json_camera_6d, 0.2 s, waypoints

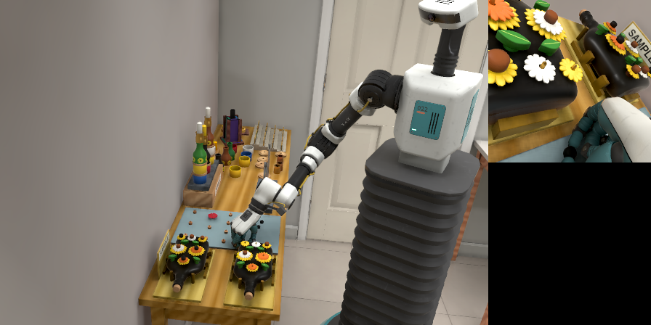R -1 299 1604, -4 90 44, -82 23 -53, 4, tips 18 33 105, 18 59 106, 6 44 73, -10 40 65, -21 39 58. Base. Camera 977, 4 -89 -45
{"arm": {"position": [-0.001, 0.299, 1.604], "rotation": [0.577, 0.382, -0.722, -0.816, 0.228, -0.531], "gripper": 0.004, "thumb": [0.018, 0.033, 0.105], "index": [0.018, 0.059, 0.106], "middle": [0.006, 0.044, 0.073], "ring": [-0.010, 0.040, 0.065], "little": [-0.021, 0.039, 0.058]}, "base": [0.000, 0.000, 0.000]}

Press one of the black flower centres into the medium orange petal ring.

{"arm": {"position": [0.000, 0.299, 1.605], "rotation": [0.577, 0.383, -0.722, -0.816, 0.229, -0.531], "gripper": 0.000, "thumb": [0.018, 0.036, 0.105], "index": [0.018, 0.055, 0.106], "middle": [0.006, 0.044, 0.070], "ring": [-0.010, 0.040, 0.062], "little": [-0.020, 0.039, 0.055]}, "base": [0.000, 0.000, 0.000]}
